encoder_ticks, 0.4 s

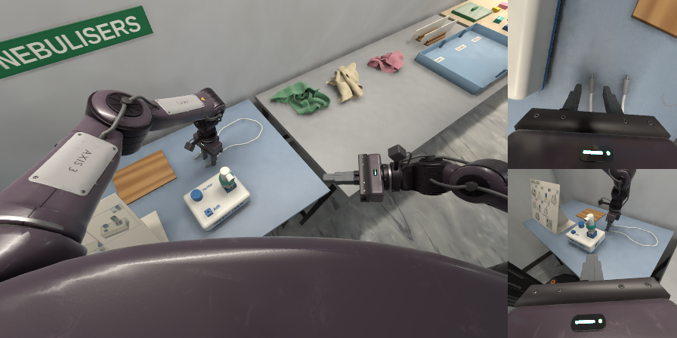R joints 78 102 -109 127 -25 36 42, 346 -206 1055, 21 87 -45, 97 -23 0, 0. L joints 78 5 -128 41 -65 21 -88, 551 174 830, -16 12 -98, 65 76 -1, 40. Torso joints 832. Base. Camera 121 -3 1525, 48 -1 -88, -2 -100 0
2935,3204,812,3491,1769,2456,2529,0,2937,2105,587,2515,1304,2286,1049,40,832,0,0,2048

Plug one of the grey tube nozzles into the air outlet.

2934,3203,811,3490,1769,2456,2529,0,2911,2092,575,2481,1320,2290,1044,40,832,0,0,2048
